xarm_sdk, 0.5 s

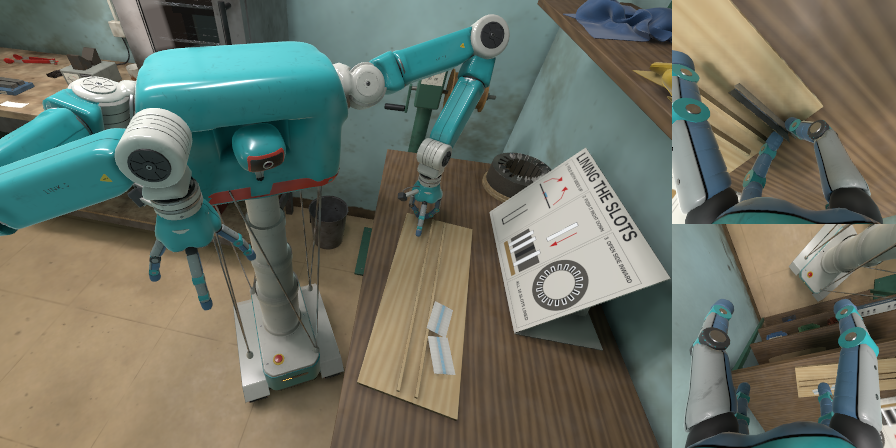R 401 -124 1185, 0 0 -100, 0 100 0, 126, tips 0 -73 123, 72 0 123, 0 72 123, -72 0 123. L 166 458 929, 3 7 -100, -59 -80 -8, 8, tips 0 11 124, 98 0 106, 0 -11 123, -101 0 103. Base. Camera 767 -35 1605, -66 24 -71, 31 95 3
right.set_servo_cartesian([401.3, -124.1, 1184.6, -179.9, -0.2, -180.0])
right.set_gripper_position(850)
right.move_thumb(0.0, -72.6, 123.2)
right.move_index(72.4, 0.0, 123.3)
right.move_middle(0.0, 72.4, 123.3)
right.move_ring(-72.4, 0.0, 123.3)
left.set_servo_cartesian([166.5, 457.7, 928.5, -175.7, 0.9, -36.4])
left.set_gripper_position(56)
left.move_thumb(0.0, 11.1, 124.5)
left.move_index(98.1, 0.0, 106.4)
left.move_middle(0.0, -10.6, 123.3)
left.move_ring(-101.5, 0.0, 103.2)
base.move(0.0, 0.0, 0.0)

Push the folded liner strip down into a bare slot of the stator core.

right.set_servo_cartesian([401.1, -124.1, 1184.6, -179.9, -0.2, -180.0])
right.move_thumb(0.0, -72.5, 123.2)
right.move_index(72.3, 0.0, 123.3)
right.move_middle(0.0, 72.3, 123.3)
right.move_ring(-72.3, 0.0, 123.3)
left.set_gripper_position(3)
left.move_thumb(0.0, 7.7, 120.0)
left.move_index(98.0, 0.0, 106.5)
left.move_middle(0.0, -4.2, 122.6)
left.move_ring(-101.9, 0.0, 102.9)
base.move(0.0, 0.1, 0.0)
